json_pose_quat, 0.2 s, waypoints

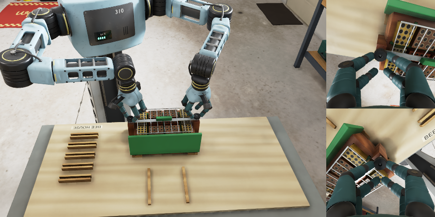R 406 -46 991, -4 9 -99, -92 -40 0, 19, tips 18 -18 131, 19 17 131, -19 9 128, -19 -8 128. L 500 168 990, -10 3 -99, -24 -97 0, 20, tips 19 18 131, 19 -19 131, -19 -13 129, -19 14 130. Base. Camera 1101 -290 1681, -65 35 -67, 47 88 0
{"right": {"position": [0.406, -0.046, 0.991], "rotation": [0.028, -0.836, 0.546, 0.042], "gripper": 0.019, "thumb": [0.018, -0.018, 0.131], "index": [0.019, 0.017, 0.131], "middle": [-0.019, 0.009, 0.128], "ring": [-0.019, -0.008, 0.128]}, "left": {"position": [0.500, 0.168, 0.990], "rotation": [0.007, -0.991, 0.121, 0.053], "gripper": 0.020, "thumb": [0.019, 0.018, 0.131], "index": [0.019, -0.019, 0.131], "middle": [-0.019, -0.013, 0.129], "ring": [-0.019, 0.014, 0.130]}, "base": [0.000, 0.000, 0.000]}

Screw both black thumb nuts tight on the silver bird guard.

{"right": {"position": [0.418, -0.044, 0.990], "rotation": [0.042, -0.638, 0.768, 0.033], "gripper": 0.005, "thumb": [0.018, -0.013, 0.129], "index": [0.019, 0.013, 0.130], "middle": [-0.019, 0.014, 0.130], "ring": [-0.019, -0.014, 0.130]}, "left": {"position": [0.505, 0.179, 0.990], "rotation": [0.022, -0.913, 0.405, 0.049], "gripper": 0.005, "thumb": [0.019, 0.013, 0.129], "index": [0.019, -0.009, 0.128], "middle": [-0.019, -0.010, 0.128], "ring": [-0.019, 0.011, 0.128]}}
